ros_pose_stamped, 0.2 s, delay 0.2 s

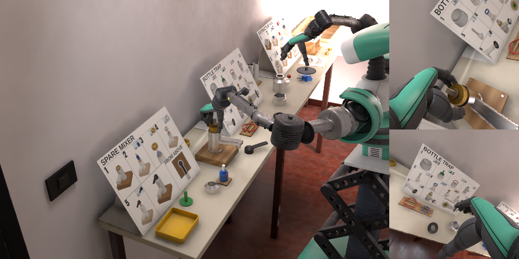R 423 -84 324, 0 0 -100, 100 0 0, 96, tips 15 -12 123, 21 106 124, 4 106 125, -13 107 122, -28 104 102. L 554 334 147, 0 2 -100, -94 35 1, 53, tips 15 -13 125, 24 -80 125, 6 -80 125, -10 -40 64, -22 -40 58. Camera -382 1601 1071, 55 -66 -51, -78 -62 -3
right_pose: {position: {x: 0.4227, y: -0.0835, z: 0.3239}, orientation: {x: 0.708, y: 0.707, z: 0.000, w: 0.000}}
right_gripper: {position: 0.0960}
right_thumb: {thumb_x: 0.0149, thumb_y: -0.0120, thumb_z: 0.1231}
right_index: {index_x: 0.0211, index_y: 0.1056, index_z: 0.1242}
right_middle: {middle_x: 0.0039, middle_y: 0.1063, middle_z: 0.1253}
right_ring: {ring_x: -0.0125, ring_y: 0.1067, ring_z: 0.1216}
right_little: {little_x: -0.0281, little_y: 0.1043, little_z: 0.1022}
left_pose: {position: {x: 0.5536, y: 0.3342, z: 0.1470}, orientation: {x: -0.570, y: 0.822, z: 0.008, w: 0.003}}
left_gripper: {position: 0.0529}
left_thumb: {thumb_x: 0.0145, thumb_y: -0.0125, thumb_z: 0.1246}
left_index: {index_x: 0.0240, index_y: -0.0803, index_z: 0.1250}
left_middle: {middle_x: 0.0061, middle_y: -0.0804, middle_z: 0.1252}
left_ring: {ring_x: -0.0098, ring_y: -0.0403, ring_z: 0.0640}
left_little: {little_x: -0.0217, little_y: -0.0397, little_z: 0.0575}

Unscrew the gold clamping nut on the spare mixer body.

right_pose: {position: {x: 0.4231, y: -0.0837, z: 0.3237}, orientation: {x: 0.708, y: 0.706, z: 0.000, w: 0.000}}
left_pose: {position: {x: 0.5549, y: 0.3337, z: 0.1463}, orientation: {x: -0.202, y: 0.979, z: 0.006, w: 0.004}}
left_gripper: {position: 0.0530}
left_thumb: {thumb_x: 0.0147, thumb_y: -0.0125, thumb_z: 0.1246}
left_index: {index_x: 0.0239, index_y: -0.0797, index_z: 0.1250}
left_middle: {middle_x: 0.0061, middle_y: -0.0805, middle_z: 0.1251}
left_ring: {ring_x: -0.0098, ring_y: -0.0403, ring_z: 0.0652}
left_little: {little_x: -0.0217, little_y: -0.0397, little_z: 0.0595}
